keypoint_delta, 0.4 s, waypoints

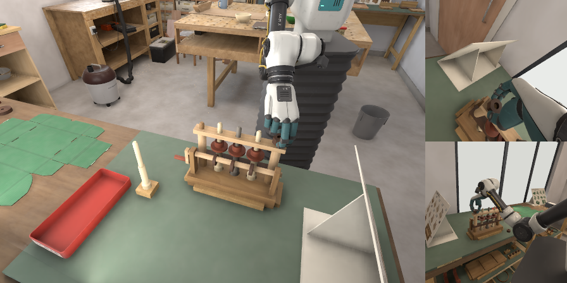R 181 373 460, 0 100 0, 0 0 -100, 26, tips 17 28 124, 24 68 125, 6 70 125, -10 40 60, -21 40 55. Base. Camera 607, 0 65 76, 100 -1 0

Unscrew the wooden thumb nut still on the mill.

R498499499474501473524501527t499517495i499494498m499494498r500501496l500500498 B500500500
